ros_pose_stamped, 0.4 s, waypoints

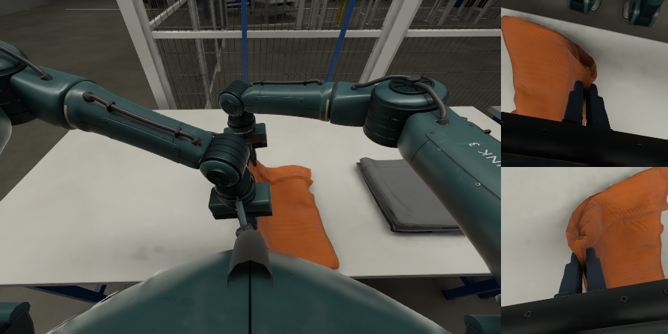R 510 -4 934, 0 -17 -99, -2 -99 17, 7. L 304 -1 950, -1 -18 -98, 2 98 -18, 6. Base. Head 0 48. Camera 108 0 1359, 67 0 -74, 0 -100 0
right_pose: {position: {x: 0.5100, y: -0.0039, z: 0.9343}, orientation: {x: 0.996, y: -0.010, z: 0.002, w: 0.085}}
right_gripper: {position: 0.0075}
left_pose: {position: {x: 0.3035, y: -0.0008, z: 0.9500}, orientation: {x: -0.010, y: -0.996, z: 0.088, w: 0.003}}
left_gripper: {position: 0.0063}
base: {forward: 0.0000, left: 0.0000, turn_left: 0.000}
head: {pan: -0.002, tilt: 0.839}

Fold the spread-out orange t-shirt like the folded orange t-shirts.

right_pose: {position: {x: 0.5096, y: 0.0253, z: 0.9031}, orientation: {x: 0.997, y: -0.006, z: 0.001, w: 0.075}}
right_gripper: {position: 0.0065}
left_pose: {position: {x: 0.3029, y: 0.0290, z: 0.9193}, orientation: {x: -0.007, y: -0.997, z: 0.078, w: 0.003}}
left_gripper: {position: 0.0041}
base: {forward: 0.0000, left: -0.0001, turn_left: 0.000}
